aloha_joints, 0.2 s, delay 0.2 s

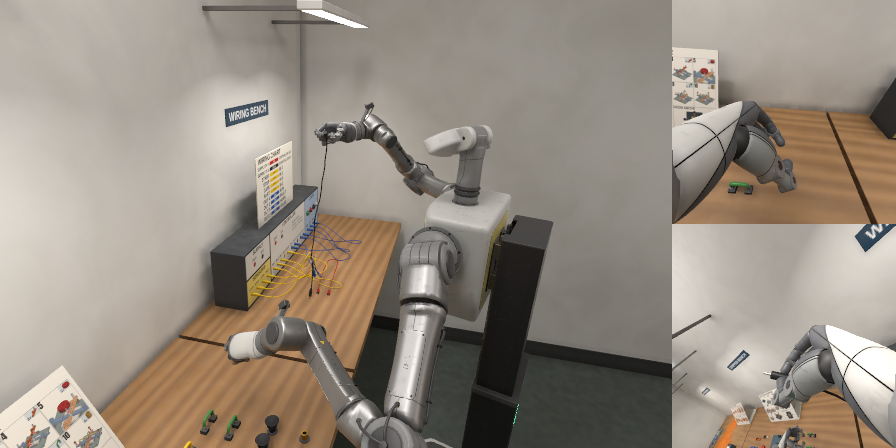R joints 62 60 -17 130 87 -45 107, 522 -51 694, -24 96 -12, 97 24 0, 0, tips 18 40 122, 19 62 123, 7 48 68, -11 47 60. L joints -18 52 -1 136 26 -57 84, 483 397 184, 34 -49 -80, -82 -57 0, 12, tips 17 -31 122, 18 -71 123, 7 -46 80, -11 -43 71. Torso joints 805. Base. Camera -181 1084 932, 47 -80 -37, -86 -51 2
[-0.319, 0.909, -0.013, 2.381, 0.448, -1.001, 1.461, 0.11, 0.017, -0.031, 0.122, 0.018, -0.071, 0.123, 0.007, -0.046, 0.080, -0.011, -0.043, 0.071, 1.080, 1.053, -0.290, 2.266, 1.520, -0.781, 1.867, 0.00, 0.018, 0.040, 0.122, 0.019, 0.062, 0.123, 0.007, 0.048, 0.068, -0.011, 0.047, 0.060, 0.805, 0.000, 0.000, 0.000]

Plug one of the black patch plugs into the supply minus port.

[-0.319, 0.910, -0.013, 2.381, 0.449, -1.001, 1.461, 0.11, 0.017, -0.031, 0.122, 0.018, -0.071, 0.123, 0.007, -0.047, 0.080, -0.011, -0.043, 0.070, 1.320, 1.072, -0.337, 2.242, 1.250, -0.938, 2.276, 0.00, 0.019, 0.051, 0.118, 0.021, 0.051, 0.118, 0.007, 0.049, 0.068, -0.011, 0.046, 0.060, 0.805, 0.000, 0.000, 0.000]
